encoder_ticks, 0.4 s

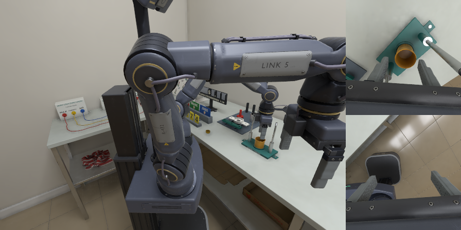R joints 18 -2 17 92 -19 89 0, 364 -317 314, 0 0 -100, 0 -100 0, 110. L joints -16 39 -7 91 -19 56 5, 506 139 95, 0 0 -100, -29 -96 0, 59. Torso joints 523. Base. Camera 110 -622 588, -8 90 -43, 100 6 -6
2250,2029,2243,3098,1826,3062,2045,110,1864,2488,1969,3080,1837,2682,2103,59,523,0,0,2048

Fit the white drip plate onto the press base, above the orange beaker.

2250,2029,2243,3098,1826,3062,2045,110,1986,2527,1996,2889,1836,2796,1859,80,523,0,0,2048
